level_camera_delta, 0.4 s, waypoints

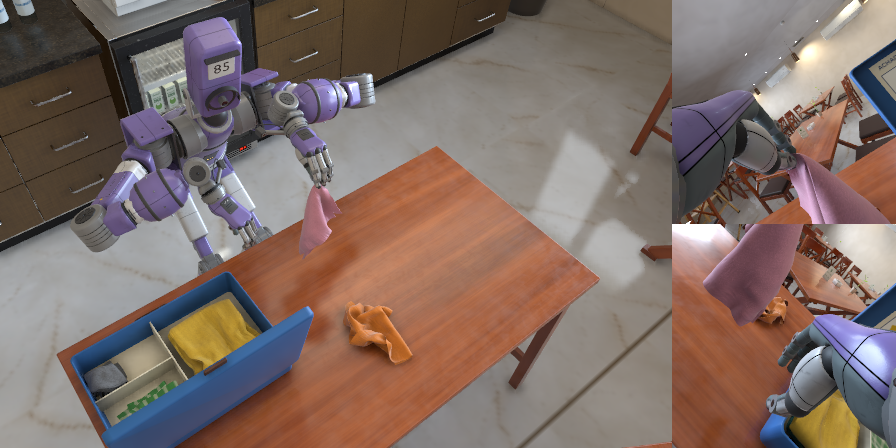R -209 1293 1035, 7 100 -4, 82 -8 -57, 40, tips 15 19 124, 21 74 126, 4 74 126, -13 75 121. L -7 1099 1055, 34 77 -54, -41 64 65, 0, tips 16 -39 125, 21 -52 126, 4 -49 126, -13 -47 122. Base. Camera 1486, 3 77 64, 100 -3 0

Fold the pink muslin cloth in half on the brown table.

R500500500500500500501t500500500i500499500m500500500r500500500 L500500500t501484494i499510496m500505497r500499500 B500500500
